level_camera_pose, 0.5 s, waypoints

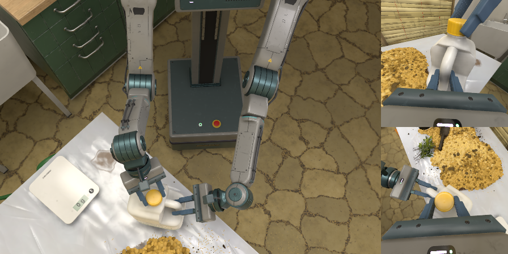R -110 1000 185, 23 86 -45, -89 0 -46, 46. L -48 1095 169, -91 42 -9, -10 0 100, 24. Camera 1267, 0 93 38, 100 0 0
R472750296523586455411500454046 L488774292409542491490500600024

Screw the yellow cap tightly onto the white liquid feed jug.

R473751296486586452404500527036 L488774292410542491491500600000
